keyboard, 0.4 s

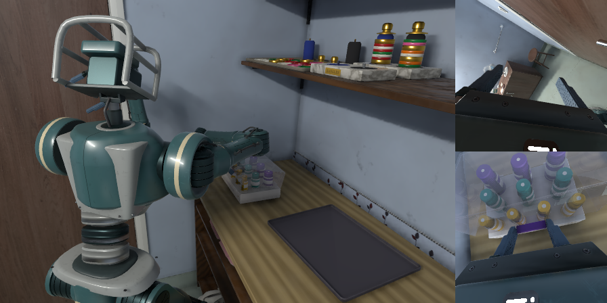R 12 554 1214, 59 79 19, 31 0 -95, 60. L -544 215 1086, -87 44 -22, 35 87 36, 110. Base. Camera 667, 0 36 93, 100 -1 0

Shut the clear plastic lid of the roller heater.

R> a7 f34 s2 j1 x6
